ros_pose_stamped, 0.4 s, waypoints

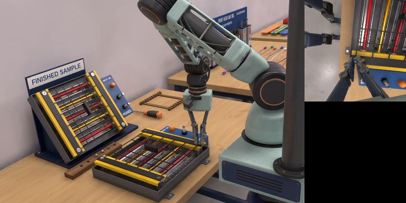R 340 -132 88, 0 1 -100, 92 38 0, 8. Base. Camera -316 909 714, 60 -72 -36, -79 -61 -8
pose: {position: {x: 0.3399, y: -0.1323, z: 0.0877}, orientation: {x: -0.556, y: -0.831, z: -0.004, w: 0.002}}
gripper: {position: 0.0076}
base: {forward: 0.0000, left: 0.0000, turn_left: 0.000}

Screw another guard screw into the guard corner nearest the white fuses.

pose: {position: {x: 0.3402, y: -0.1302, z: 0.0847}, orientation: {x: -0.560, y: -0.829, z: -0.006, w: 0.004}}
gripper: {position: 0.0000}
base: {forward: -0.0002, left: 0.0004, turn_left: 0.000}
